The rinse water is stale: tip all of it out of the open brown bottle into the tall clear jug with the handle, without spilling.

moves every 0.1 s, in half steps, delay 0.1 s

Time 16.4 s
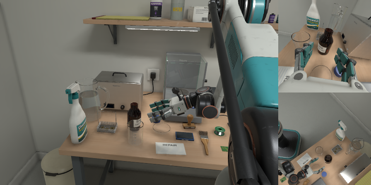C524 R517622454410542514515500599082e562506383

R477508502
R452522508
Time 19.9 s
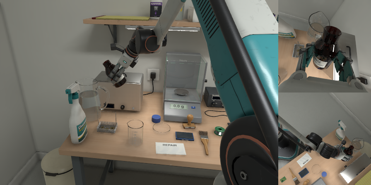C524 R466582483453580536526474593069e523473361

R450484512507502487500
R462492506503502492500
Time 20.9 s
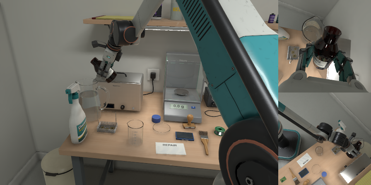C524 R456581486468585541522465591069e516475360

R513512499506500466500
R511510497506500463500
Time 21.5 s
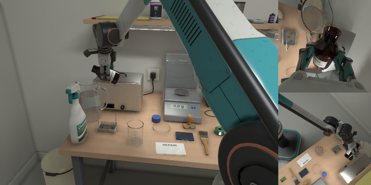C524 R459585486501589546506454589069e507479360

R500492497505500476500
R499492496505500479500
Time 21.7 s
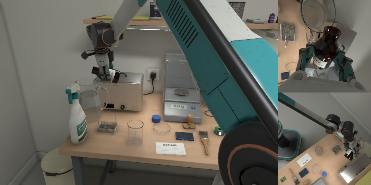C524 R459585486510588547501453588069e505481360

R500492497505500479500
R499492499505500479500
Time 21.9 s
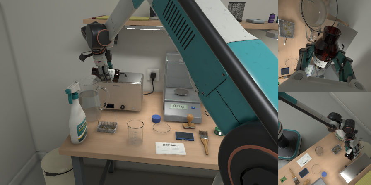C524 R459585486517586549497451587069e503482360

R497490497503500480500
R499490496503500480500
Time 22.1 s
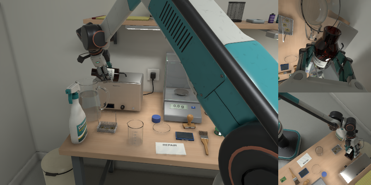C524 R459585486524583550493450586069e500484361

R497490497503500480500
R497490497503502480500
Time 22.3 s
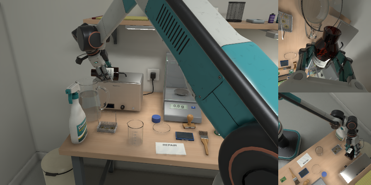C524 R459584486530581551489450586069e498486361

R497488497503500480500
R494488497505500479500
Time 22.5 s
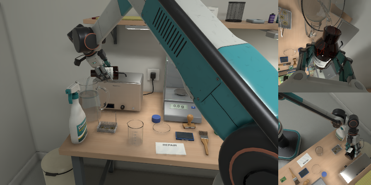C524 R458584486536578551486450586069e496488361

R496488496505500479500
R494488497503500480500
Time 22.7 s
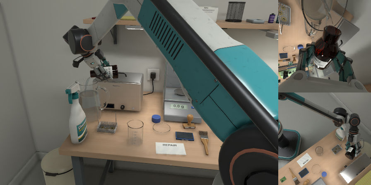C524 R458583486543574553482450585069e494490361

R494488497503500480500
R493488498503500480500
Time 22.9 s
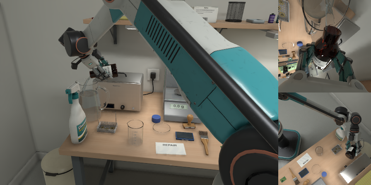C524 R457582485548570553478451584069e491493361

R492488497503500480500
R490488496503500477500
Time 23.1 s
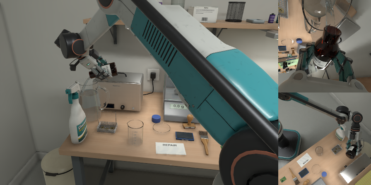C524 R456581485553565554474452584069e489496362

R490488496503500477500
R489486497503500477500
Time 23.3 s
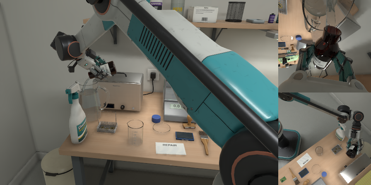C524 R455580485559560555470453583069e487500362

R486484497505500473500
R485482495506500472500
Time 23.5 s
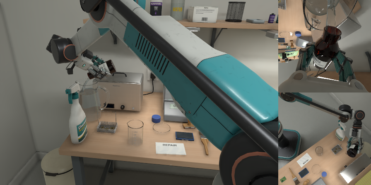C524 R453579485564554555466455583069e484504362

R485484495505500473500
R486484497505500476500
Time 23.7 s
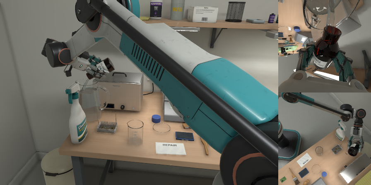C524 R451577485569545556461457582069e481509362

R489486497505500479500
R492490497503500483500
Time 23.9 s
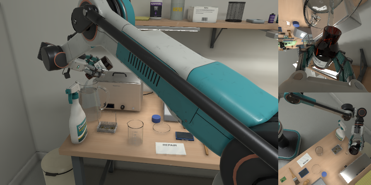C524 R449576484573538557457460581069e479514362

hold
hold
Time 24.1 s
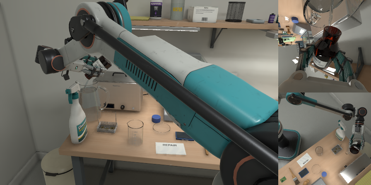C524 R448575484575533557455462581069e478516363

R503496500500500500500
R501496499
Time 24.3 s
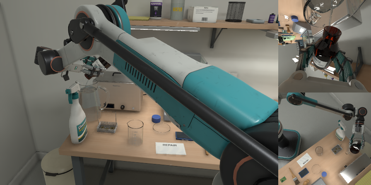C524 R449575484575533557455462581069e478516363

hold
hold
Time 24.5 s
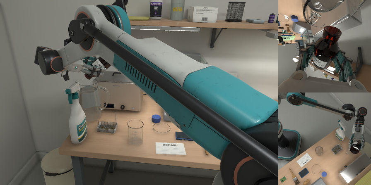C524 R448575484575533557455462581069e478516363

hold
hold
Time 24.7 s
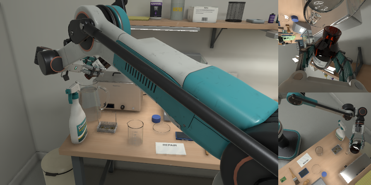C524 R448575484575533557455462581069e478516363

R506496500
hold
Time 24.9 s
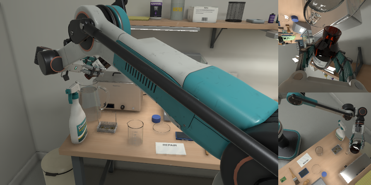C524 R448575484575533557455462581069e478516363

hold
R503494500
